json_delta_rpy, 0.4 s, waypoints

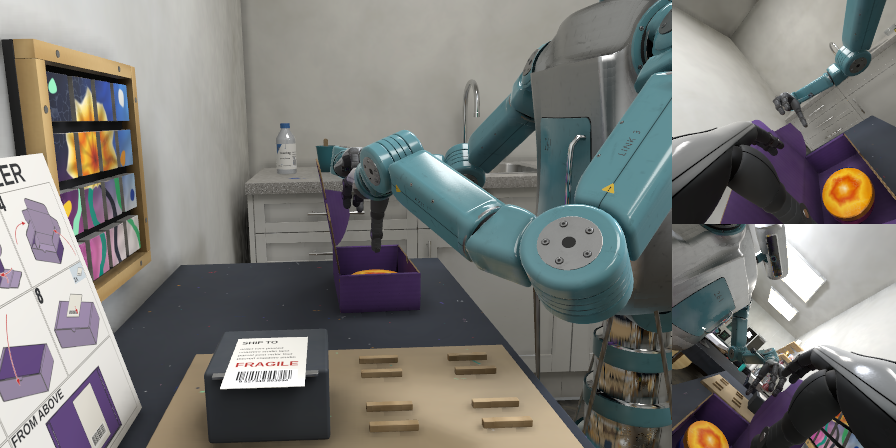R 442 -245 181, -6 78 -63, -4 63 78, 84, tips 16 -3 125, 21 96 125, 4 96 126. L 441 -52 150, 9 -50 -86, -30 81 -50, 96, tips 15 12 123, 21 -105 124, 4 -105 125. Base. Camera 468 878 322, 2 -98 -18, -100 -2 -2

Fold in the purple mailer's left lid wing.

{"right": {"position": {"x": -32.5, "y": 65.0, "z": -40.6}, "rotation": {"roll": -4.3, "pitch": -13.5, "yaw": 0.1}, "grip": 0.88, "thumb": {"thumb_x": 0.5, "thumb_y": -0.6, "thumb_z": -0.6}, "index": {"index_x": -0.1, "index_y": 0.0, "index_z": -0.4}, "middle": {"middle_x": 0.0, "middle_y": -0.3, "middle_z": -0.8}}, "left": {"position": {"x": 11.7, "y": 44.6, "z": 25.3}, "rotation": {"roll": -14.0, "pitch": -5.7, "yaw": -7.2}, "thumb": {"thumb_x": 0.0, "thumb_y": 0.4, "thumb_z": 0.2}, "index": {"index_x": -0.1, "index_y": 0.0, "index_z": 0.2}, "middle": {"middle_x": 0.0, "middle_y": -0.2, "middle_z": 0.0}}, "base": {"forward": 0.1, "left": -0.2, "turn_left": 0.0}}
